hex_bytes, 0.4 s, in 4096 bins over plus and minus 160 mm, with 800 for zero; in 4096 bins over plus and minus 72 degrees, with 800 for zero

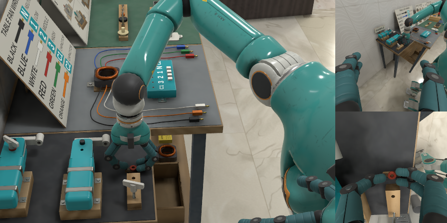R -83 898 968, 0 100 -1, 100 0 7, 18, tips 0 -19 130, 12 17 131, -12 17 131. L 166 579 545, -67 46 59, 68 5 73, 126, tips 0 75 145, 12 -74 147, -12 -74 147. Base. Camera 907, 0 60 80, 100 0 0

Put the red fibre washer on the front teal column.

800800800800800800FFF80085C80280079B803800797802800800800800800800000800800800800800800800800800800800800
